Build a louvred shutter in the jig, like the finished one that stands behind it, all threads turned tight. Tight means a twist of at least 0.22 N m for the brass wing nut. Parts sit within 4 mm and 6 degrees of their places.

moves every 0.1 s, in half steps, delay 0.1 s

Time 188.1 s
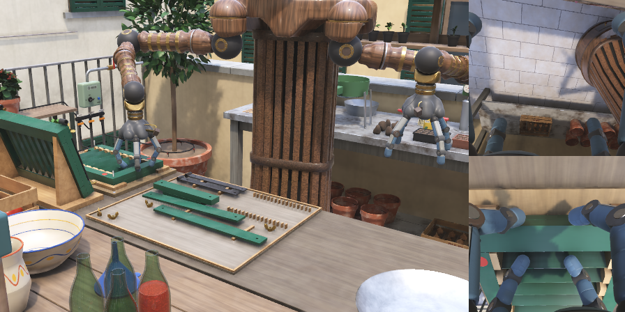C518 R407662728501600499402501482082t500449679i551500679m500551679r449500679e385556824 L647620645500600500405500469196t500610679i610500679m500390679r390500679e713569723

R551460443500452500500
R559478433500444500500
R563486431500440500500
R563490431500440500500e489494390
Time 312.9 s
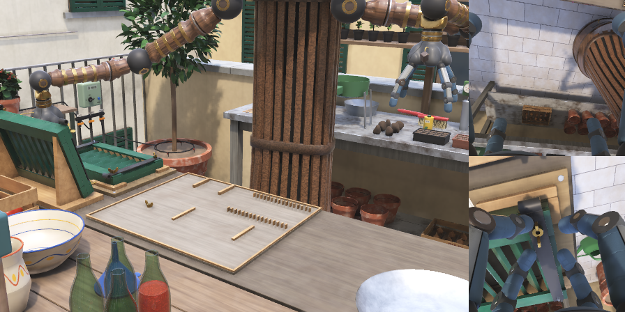C518 R310657761501599514502486599052t500463679i534500679m500535679r465500678e398574804 L647580645500600500405500469196t500610679i610500679m500390679r390500679e713529723

R494498543500490500500
R514498541500490502500t500503499
R531500532500490502500t500505499e523520549
R542500510500490500500
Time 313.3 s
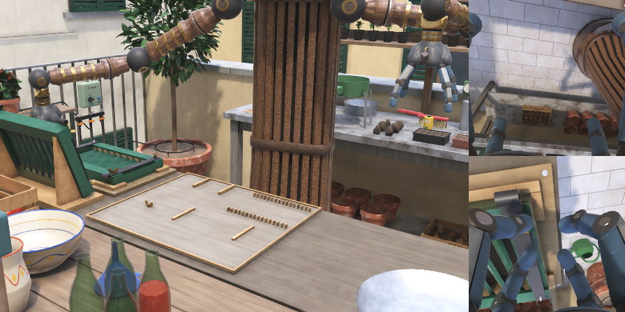C518 R307656768499599514494486599053t500462680i534500679m500535679r465500678e399574809 L647580645500600500405500469196t500610679i610500679m500390679r390500679e713529724

R545500488500488498500t500504499
R530500468500488498500
R512502454500488498500t500498501
R488502455500488500500t500496502
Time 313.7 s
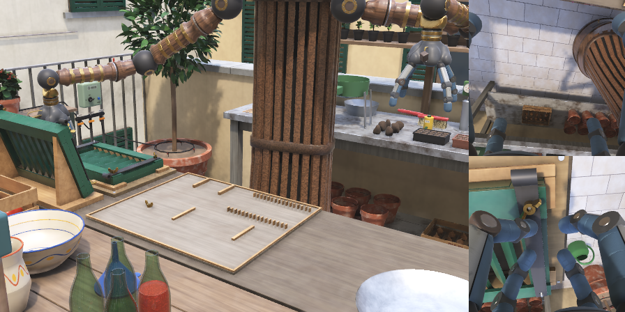C518 R314656768498599513487487598045t500470677i534500679m500535679r465500678e403577814 L647580645500600500405500469196t500610679i610500679m500390679r390500679e713529723

R469502468500488500500t500494502
R460500489500490500500t500493502
R457498510500490500500t500494501
R470498530500490502500t500497501e488478498
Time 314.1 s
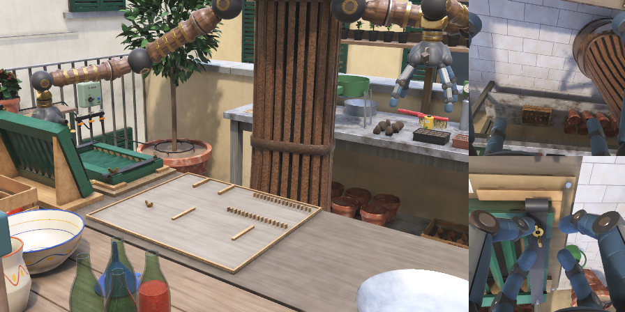C518 R309657761498599514478486597050t500465679i534500679m500535679r465500678e398573806 L648580645500600500405500469196t500610679i610500679m500390679r390500679e713529723

R488498542500490502500e501492524
R510498543498490500500t500502500e514510541
R529500534498490500500t500504499e523522547
R542500514500488500500t500505498
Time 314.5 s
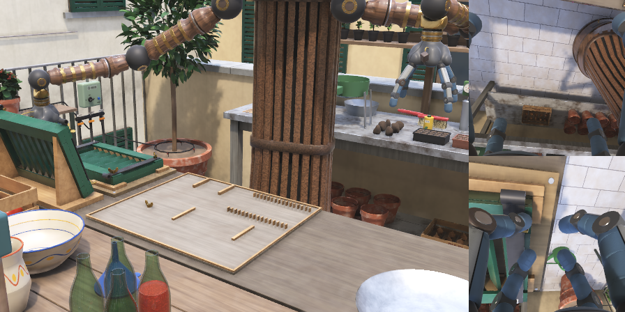C518 R305657767496599513471487595055t500460681i534500679m500535679r465500678e398571809 L647580645500600500405500469196t500610679i610500679m500390679r390500679e713529724

R548500493502488500500t500505498
R537502473502488500500
R520502457500488498500
R496502454500488498500t500496502
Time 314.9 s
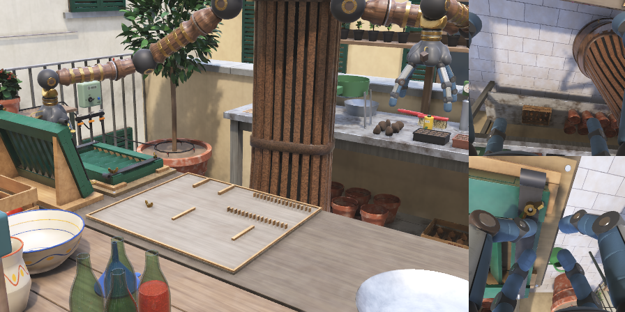C518 R312657768494599513464486592046t500470677i534500679m500535679r465500678e402576815 L647580645500600500405500469196t500610679i610500679m500390679r390500679e713529723

R476502461500488500500t500494502
R463500481500488500500t500494503
R456498502500490500500t500495502e476468469
R467498525500490500500e483476490
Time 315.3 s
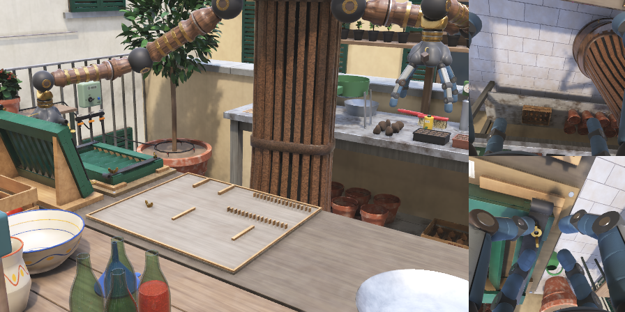C518 R307657760494599512455486588051t500465679i534500679m500535679r465500678e398573807 L647580645500600500405500469196t500610679i610500679m500390679r390500679e713529723

R481498541500490502500e498490514
R504498544498490502500t500503499
R523498537498490500500
R541502521500490500500t500505498
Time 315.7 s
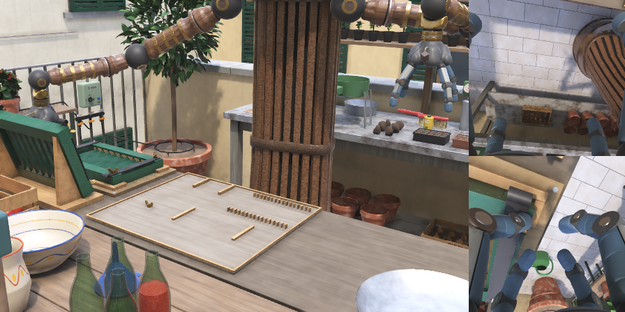C518 R302657765493599512449486585055t500460681i534500679m500535679r465500678e397570809 L647580645500600500405500469196t500610679i610500679m500390679r390500679e713529724

R547500502502488500500t500504498
R539500478502488498500t500502499
R526502458500488498500t500498501
R504502453500488500500
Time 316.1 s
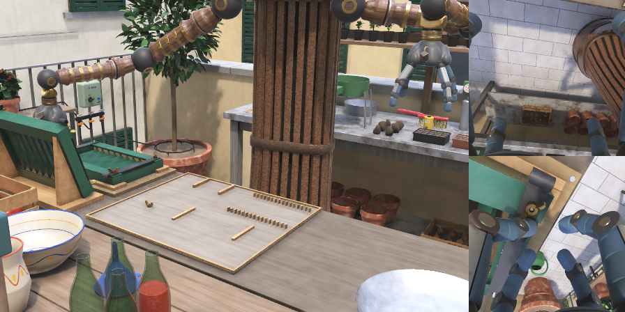C518 R309657767492599511442486580046t500469677i534500679m500535679r465500678e402575816 L647580645500600500405500469196t500610679i610500679m500390679r390500679e713529723

R482502458500488500500t500494503
R466500474500490500500t500494502e472472457
R459500494500490500500t500495502e475470465
R462498517498490500500e486480484
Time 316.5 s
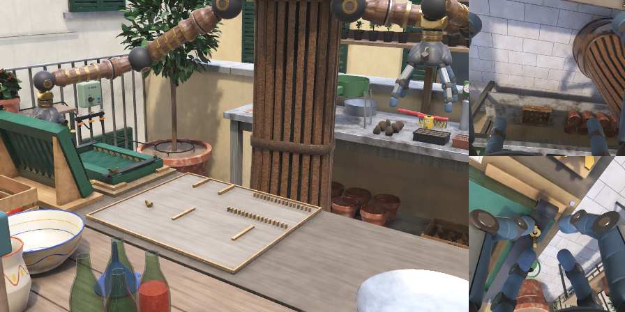C518 R307657759491599511435486575051t500464679i534500679m500535679r465500678e398572809 L647580645500600500405500469196t500610679i610500679m500390679r390500679e713529723

R477498536498490500500t500501500e495490505
R498496543500490502500t500503499
R518498540500490502500t500505498
R538502527500490500500t500505498
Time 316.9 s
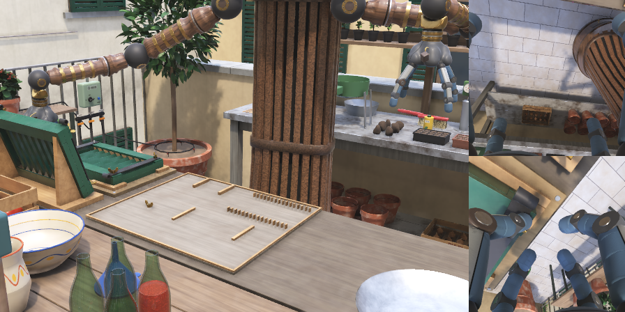C518 R301657764490599509430486570055t500461681i534500679m500535679r465500678e396569809 L647580645500600500405500469196t500610679i610500679m500390679r390500679e713529724

R546500510500488500500t500503499
R542502486502488500500t500501500
R531502463502488500500t500497501
R510502452500488498500t500496502e489494475
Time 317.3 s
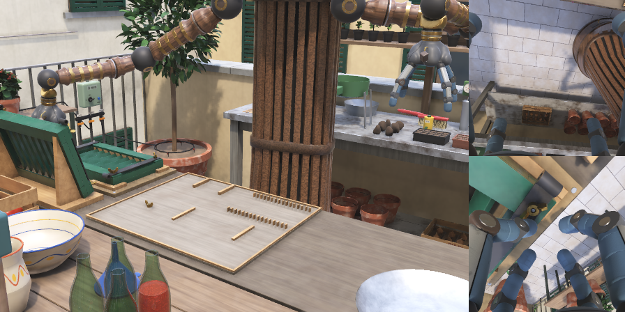C518 R307657767489599509425486564046t500470677i534500679m500535679r465500678e401574818 L647580645500600500405500469196t500610679i610500679m500390679r390500679e713529723

R492502455500490498500t500494502e481484464
R492500471500494500500t500494502
hold
hold
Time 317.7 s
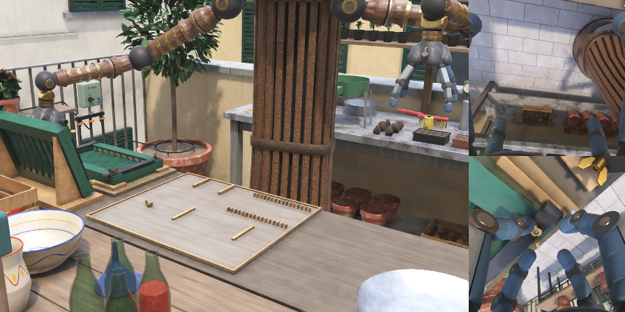C518 R307658758489599508420486559051t500464679i534500679m500535679r465500678e399572812 L647580645500600500405501469196t500610679i610500679m500390679r390500679e713529723

hold
hold
Rt500501500
R500498500t500502500
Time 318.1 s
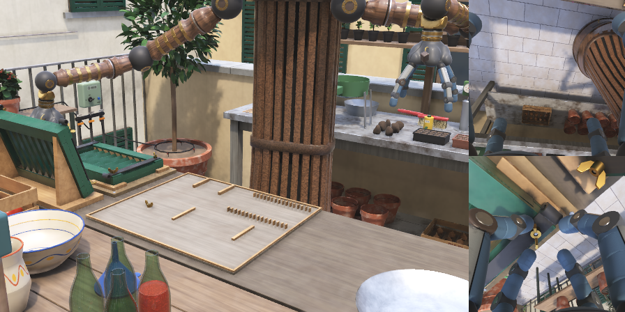C518 R307658758489599508420486558052t500463679i534500679m500535679r465500678e399572812 L648580645500600500405500469196t500610679i610500679m500390679r390500679e713529724

R500498502
Rt500502499
Rt500503499
hold
Rt500503499
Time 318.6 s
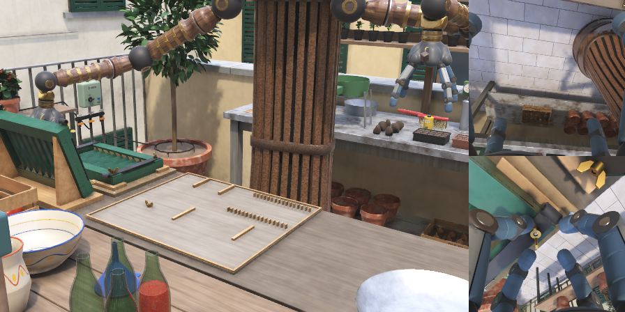C518 R307658758489599508420486559051t500464680i534500679m500535679r465500678e399572812 L647580645500600500405500469196t500610679i610500679m500390679r390500679e713529723

R500496502t500502499i494500499m500495500r505500500
R500488502i488500499m500489500r510500500
R500480502t500501499i489500500m500489500r511500500
R500476502i495500500m500495500r505500500
R504470499i497500500m500496500r505500500
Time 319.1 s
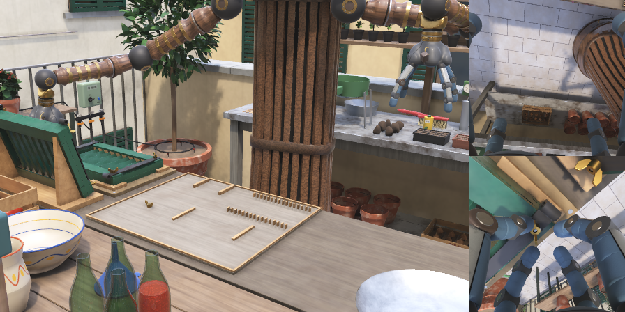C518 R307655758489599508420486559042t500464679i525500679m500526679r474500679e399572813 L647580645500600500405500469196t500610679i610500679m500390679r390500679e713529723

R508462497t500504499i496500498m500496498r504500498
R532466483500494498500t500507498i491500496m500491496r508500496
R573478462499486496500t500504500i499500500m500499500r501500500e515514524
R605488443499482496500t500507501i502500502e526526527
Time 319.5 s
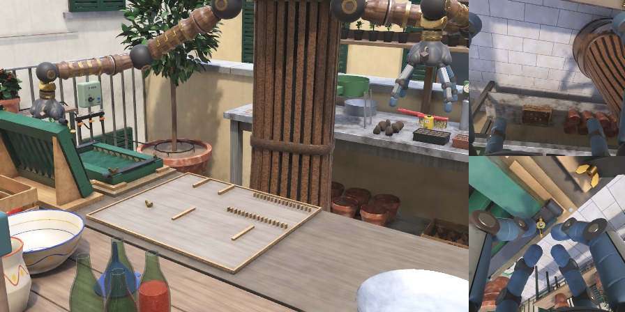C518 R312648755489599507418487556031t500469677i519500677m500520677r479500676e399571816 L647580645500600500405501469196t500610679i610500679m500390679r390500679e713529723

R616490435499480496500t500501499i498500499m500498499r502500499e529532518
R620492431497480496500t500512494i482500490m500481490r519500490e525532509
R620494431497480494500t500503501i502500501m500501501r499500501e522530501
R618496431499480494500t500500503e519528491
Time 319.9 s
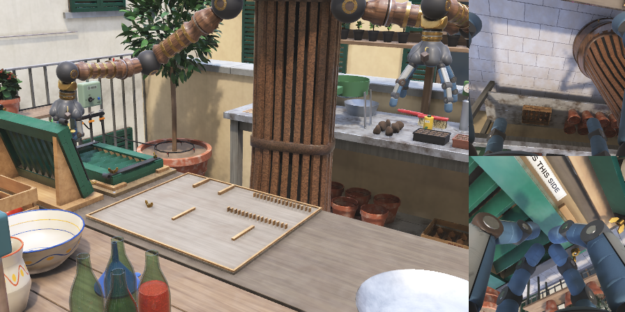C518 R337646740489599505410488543016t500477675i512500673m500513673r487500673e405578821 L648580645500600500405500469196t500610679i610500679m500390679r390500679e713529723

R617500427499478494500t500497504e513526480
R615504424499478494500t500503498i497500498m500497498r503501498e510524472
R612506420499480494500t500502500i502500501m500502501r498501501e507522463
R608508416499480494500e504520453
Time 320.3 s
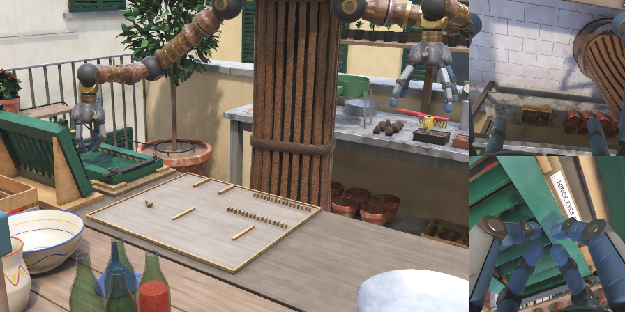C518 R362646724491600503404491528022t500477678i519500677m500519677r481500677e409584818 L648580645500600500405500469196t500610679i610500679m500390679r390500679e713529723

R603512415499478494500i504500502r496500502e503520445
R599516412499478494500e501518437
R599520410499480494500e500516429
R594524408499480496500e501514423
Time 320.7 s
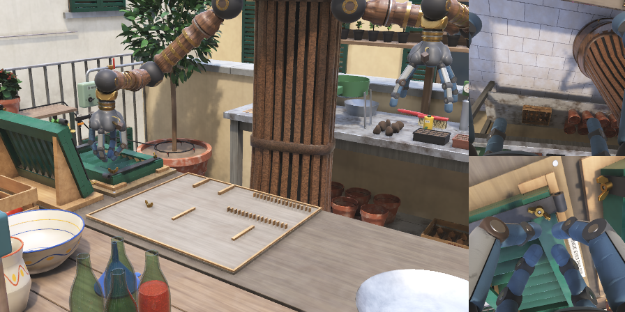C518 R383649706494600502401494514026t500477679i522500679m500522679r477500679e410588806 L648580645500600500405500469196t500610679i610500679m500390679r390500679e713529723

R588526405497480496500e503510417
R588526403497480494500e504508413
R586528403499480494500e507506408
R584528406497480496500e511502406
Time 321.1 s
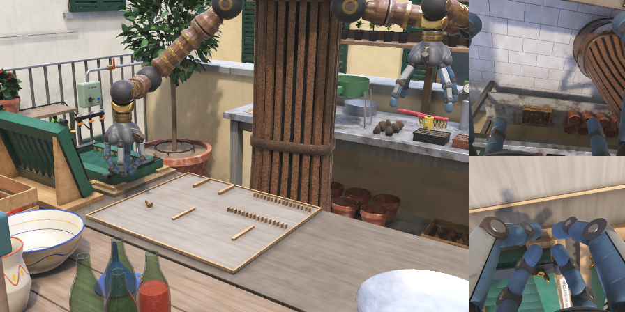C518 R403655685497600501400497499026t500477679i523500679m500522679r477500679e410590788 L648580645500600500405500469196t500610679i610500679m500390679r390500679e713529723

R580528408498480498500e516500409
R565528426498484498500e518500425
R540528456498492498500e514502454
R516520482496496499500
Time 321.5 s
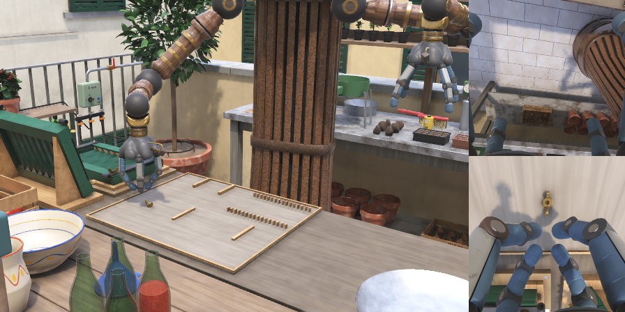C518 R420661665499600501401500485026t500477679i523500679m500522679r477500679e413591768 L648580645500600500405500469196t500610679i610500679m500390679r390500679e713529724

R501508496
hold
hold
R498500502500500500500
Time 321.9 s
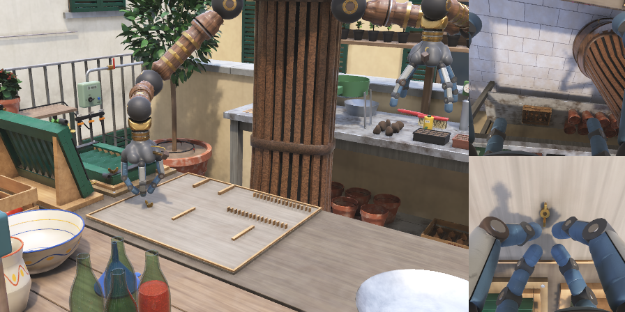C518 R423664662500600500401500483026t500477679i523500679m500522679r477500679e414591766 L648580645500600500405500469196t500610679i610500679m500390679r390500679e713529724

R510506497500504500500
R528516486500512500500
R532526485500514500500
R520532495
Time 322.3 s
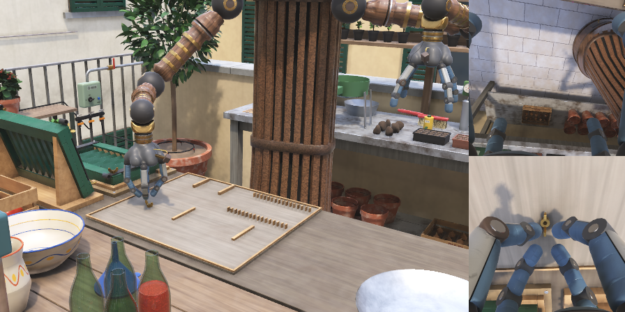C518 R425666660500600500401500487026t500477679i523500679m500522679r477500679e416592764 L648580645500600500405500469196t500610679i610500679m500390679r390500679e713529724

R502530502
R498526502
R499520504
R501514504e499498496
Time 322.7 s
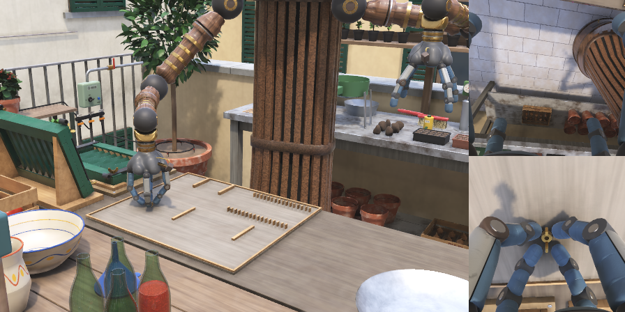C518 R428673659500600500400500490026t500477679i523500679m500522679r477500679e420595763 L648580645500600500405500469196t500610679i610500679m500390679r390500679e713529724

R500508502
hold
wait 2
Rt500505500i495500500m500495500r505500500
hold
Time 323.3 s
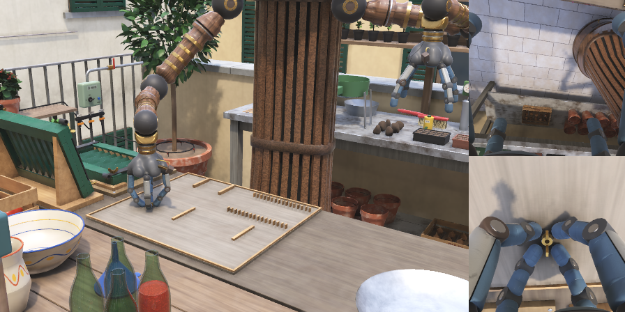C518 R428675659500600500401500490026t500477679i522500679m500522679r477500679e420595763 L648580645500600500405500469196t500610679i610500679m500390679r390500679e713529724

Rt500505500i494500500m501494500
Rt500505500i494500500m501493499r505500500
Rt500505500i494500500m500493499r505500500
Rt500505500i494500500m500493499r505500500
